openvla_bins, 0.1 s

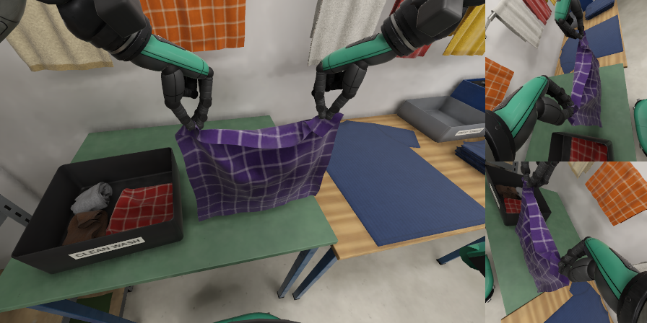R 163 -98 378, 0 71 70, -78 -45 45, 0, tips 17 40 125, 24 50 125, 7 49 126, -10 43 56, -22 42 51. L -81 -71 336, -1 71 71, -73 48 -49, 0, tips 15 -35 124, 23 -48 124, 6 -47 125, -10 -43 56, -22 -42 51. Base. Head -12 43. Camera 1417, 1 -71 -70

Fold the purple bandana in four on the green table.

128 126 138 128 128 128 0 128 128 128 128 128 128 128 128 128 128 128 128 128 128 128 127 126 136 128 128 128 0 128 128 128 128 128 128 128 128 128 128 128 128 128 128 128 128 128 128 128 128
